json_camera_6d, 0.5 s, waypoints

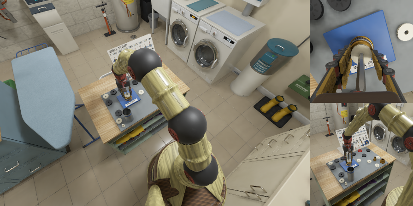R -225 -74 1008, -1 49 87, 96 -24 15, 43. Camera 1732, 0 -49 -87
{"arm": {"position": [-0.225, -0.074, 1.008], "rotation": [-0.284, -0.839, 0.463, 0.959, -0.244, 0.146], "gripper": 0.043}}

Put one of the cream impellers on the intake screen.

{"arm": {"position": [-0.225, -0.072, 1.011], "rotation": [-0.285, -0.839, 0.464, 0.959, -0.245, 0.145], "gripper": 0.057}}
